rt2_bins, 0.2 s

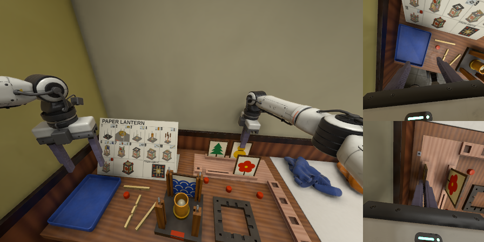R 587 -478 918, 0 0 -100, -92 39 0, 4. L 540 200 1027, 0 0 -100, 0 -100 0, 80. Base. Camera 157 -24 1374, 83 -23 -50, -27 -96 0

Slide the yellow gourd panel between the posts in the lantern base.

0 128 128 143 128 128 128 247 128 128 128 128 128 128 96 128 128 128
